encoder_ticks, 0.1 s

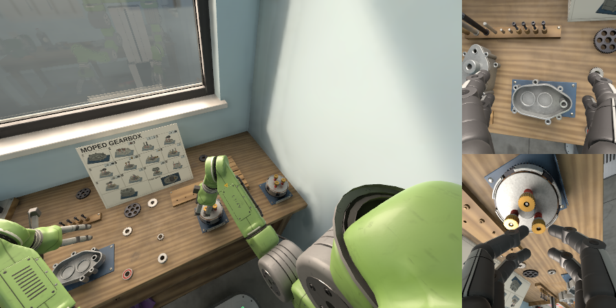R joints -10 -33 83 58 154 121 -6, 469 -65 114, 12 29 -95, -92 39 0, 25, tips 18 -21 147, 18 20 147, -18 20 147, -18 -20 146. L joints 26 -28 80 64 146 111 -152, 511 393 166, 40 15 -91, 3 -99 -15, 126, tips 18 74 147, 18 -74 147, -18 -74 147, -18 74 147. Torso joints 788. Base. Camera 106 -32 776, 64 -28 -72, -41 -91 0
1940,1676,2987,2713,3797,3428,1983,25,18,-21,147,18,20,147,-18,20,147,-18,-20,146,2340,1733,2960,2775,3710,3316,323,126,18,74,147,18,-74,147,-18,-74,147,-18,74,147,788,0,0,2048

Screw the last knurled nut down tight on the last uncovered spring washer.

1956,1761,2992,2592,3760,3547,1566,25,18,-20,147,18,21,147,-18,20,146,-18,-20,146,2341,1737,2945,2785,3711,3315,323,126,18,74,147,18,-74,147,-18,-74,147,-18,74,147,791,0,0,2048
